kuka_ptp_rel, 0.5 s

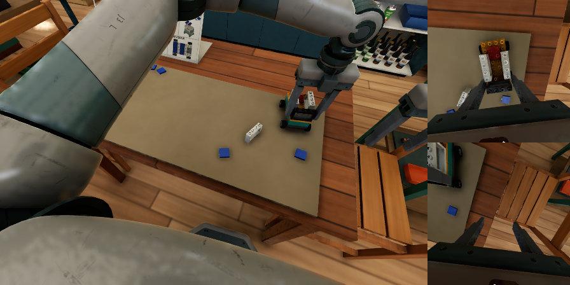R joints 114 64 -111 122 -81 85 49, 494 -353 114, 0 0 -100, 11 -99 0, 82. L joints 104 -4 -105 81 107 -77 87, 570 -143 85, 0 0 -100, 11 -99 0, 73. Torso joints 553. Base. Camera 123 16 515, 52 15 -84, 27 -96 0

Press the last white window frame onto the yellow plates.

L: PTP_REL {A1 1.24, A2 0.15, A3 1.01, A4 -0.23, A5 1.07, A6 -1.24, A7 -0.34}
L: GRIP(72.2)
